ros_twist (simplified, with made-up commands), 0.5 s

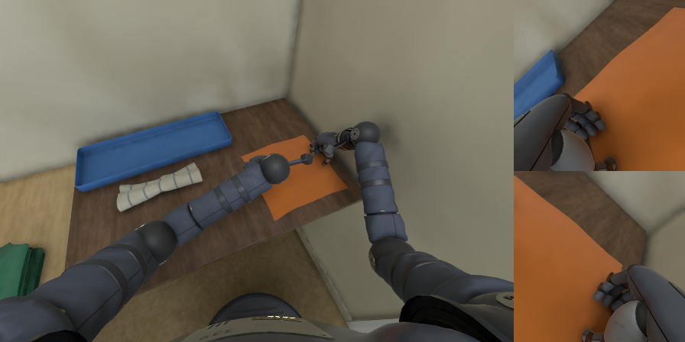R 605 -275 15, 0 0 -100, 92 39 1, 40, tips 15 19 124, 21 74 125, 4 74 125, -13 75 121, -28 77 110. L 526 -60 15, 1 0 -100, -97 -26 -1, 39, tips 15 -20 124, 21 -74 125, 4 -74 125, -12 -75 122, -27 -77 109. Base. Head -5 53. Camera 122 -6 605, 60 -5 -80, -8 -100 0

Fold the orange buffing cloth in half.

right_twist: {linear: {x: 0.000, y: 0.000, z: 0.000}, angular: {x: 0.00, y: 0.00, z: 0.00}}
right_gripper: {position: 0.025}
right_thumb: {thumb_x: 0.000, thumb_y: 0.012, thumb_z: 0.000}
right_index: {index_x: 0.000, index_y: -0.020, index_z: 0.000}
right_middle: {middle_x: 0.000, middle_y: -0.018, middle_z: -0.001}
right_ring: {ring_x: 0.000, ring_y: -0.018, ring_z: 0.000}
right_little: {little_x: 0.000, little_y: -0.014, little_z: 0.000}
left_twist: {linear: {x: 0.000, y: 0.000, z: 0.000}, angular: {x: 0.00, y: 0.00, z: 0.00}}
left_gripper: {position: 0.027}
left_thumb: {thumb_x: -0.001, thumb_y: -0.010, thumb_z: 0.000}
left_index: {index_x: 0.000, index_y: 0.015, index_z: 0.000}
left_middle: {middle_x: 0.000, middle_y: 0.014, middle_z: -0.001}
left_ring: {ring_x: 0.000, ring_y: 0.020, ring_z: 0.000}
left_little: {little_x: 0.000, little_y: 0.015, little_z: 0.000}
cmd_vel: {linear: {x: 0.000, y: 0.000}, angular: {z: 0.000}}
head: {pan: 0.00, tilt: 0.00}
